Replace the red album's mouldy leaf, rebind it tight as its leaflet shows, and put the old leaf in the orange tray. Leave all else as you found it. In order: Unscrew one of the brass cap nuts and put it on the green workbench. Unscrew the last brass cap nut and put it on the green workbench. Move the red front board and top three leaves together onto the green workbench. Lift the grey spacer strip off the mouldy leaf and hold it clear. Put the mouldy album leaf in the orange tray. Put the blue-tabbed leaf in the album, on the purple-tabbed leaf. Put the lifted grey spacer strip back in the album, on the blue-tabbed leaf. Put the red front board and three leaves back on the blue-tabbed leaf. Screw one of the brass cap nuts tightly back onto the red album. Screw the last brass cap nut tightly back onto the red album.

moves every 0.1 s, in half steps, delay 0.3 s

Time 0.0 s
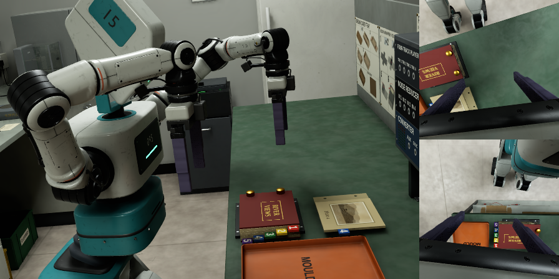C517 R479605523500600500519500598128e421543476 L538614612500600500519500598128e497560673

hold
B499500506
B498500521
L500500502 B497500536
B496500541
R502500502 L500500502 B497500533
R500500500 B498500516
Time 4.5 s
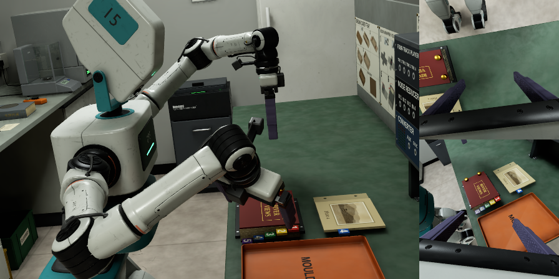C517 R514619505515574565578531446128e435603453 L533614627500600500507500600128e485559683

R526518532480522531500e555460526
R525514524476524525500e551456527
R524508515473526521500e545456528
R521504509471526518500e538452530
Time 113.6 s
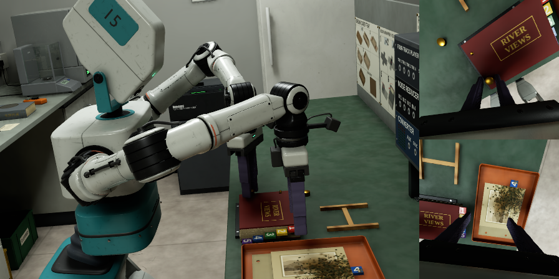C517 R532629508500600500495500400096e466572473 L511641581500600500464500407031e494559653

L500498500500382500500e471462478
L500500500500382500500
L500500500500382500500
L500500500500390500469
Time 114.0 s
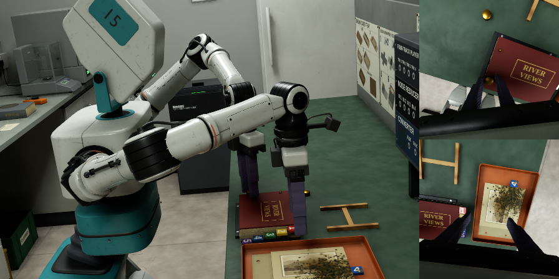C517 R532629508500600500495500400096e466572473 L511641581500600500551500414031e489553650

L500500500500430500500
hold
hold
L500500500500500500500
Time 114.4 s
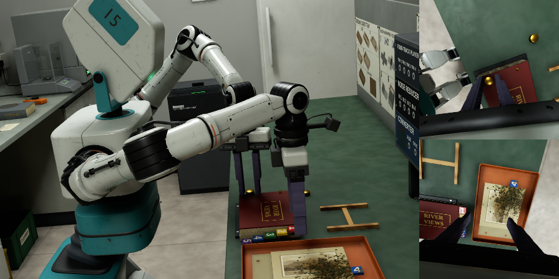C517 R532629508500600500495500400096e466572473 L511641581500600500599500484031e482545645

hold
hold
hold
L500500498500550500500
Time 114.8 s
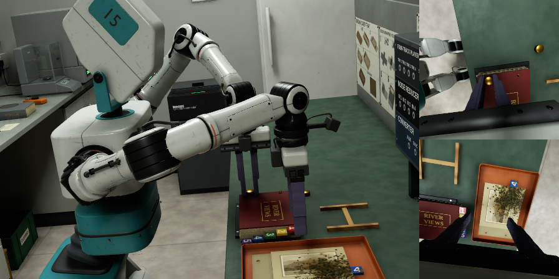C517 R532629508500600500495500400096e466572473 L511641581500600500600500495021e481544644

L500500498500600500500
L500500500500618500500
L500500500500620500500
L500500500500620502500
L500500500500618502500
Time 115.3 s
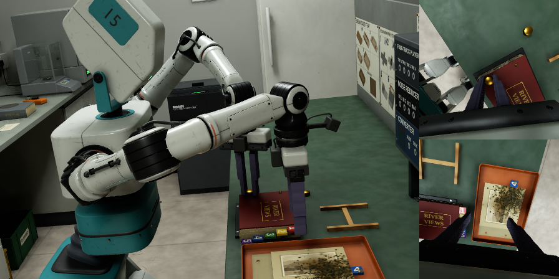C517 R532629508500600500495500400096e466572473 L511641581500600500586500449021e484547646

L500500500500618500500e520530515
L498500500500618500500
L498500500500620500500
L500500500500620502500
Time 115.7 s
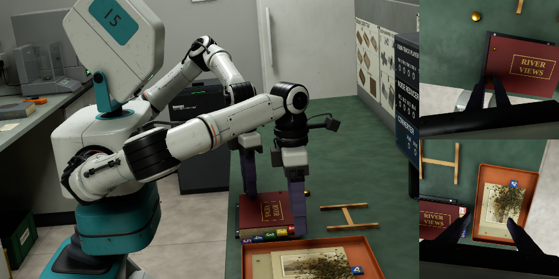C517 R532629508500600500495500400096e466572473 L511641581500600500514500401021e491555651

L500500500500618502500e517528508
L500500500500618500500
L500500500498620500500
L500500500500620500500
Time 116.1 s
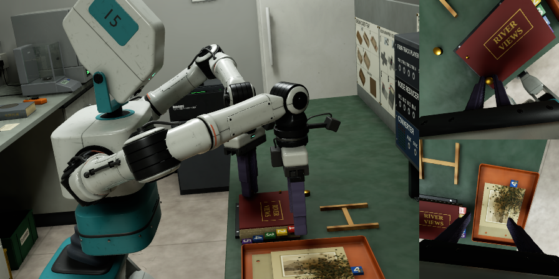C517 R532629508500600500495500400096e466572473 L511641581500600500431500428021e495562653

L500500500500618500500
L500500500500618500500e510524503
L500500500500620500500
L500500500500620500500
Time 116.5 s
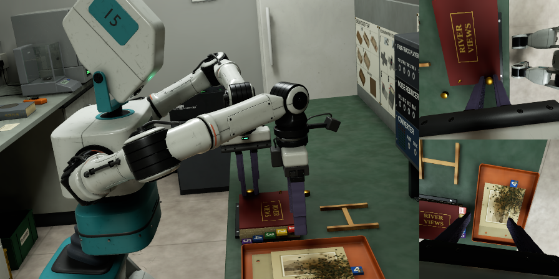C517 R532629508500600500495500400096e466572473 L511641581500600500400500509021e499568655

L500500500500618500500e508520501
L500500500500618500500
L500500500500620500500
L500500500500620500500
